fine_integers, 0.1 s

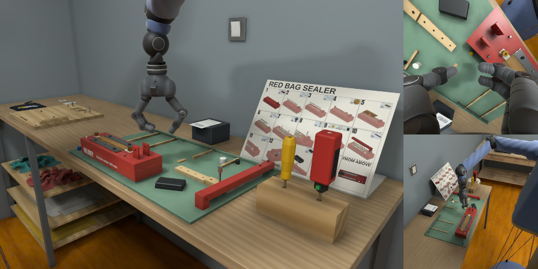R 667 -89 129, -1 -1 -100, -78 62 0, 42, tips 0 -39 165, 15 23 160, -15 27 160. Camera 261 -917 406, 54 79 -30, 82 -57 0
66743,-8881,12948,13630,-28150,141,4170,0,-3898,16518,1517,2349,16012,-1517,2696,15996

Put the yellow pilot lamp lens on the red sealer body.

67446,-9121,12920,12507,-28666,265,3012,0,-3006,15888,1517,2035,16034,-1517,2210,15959
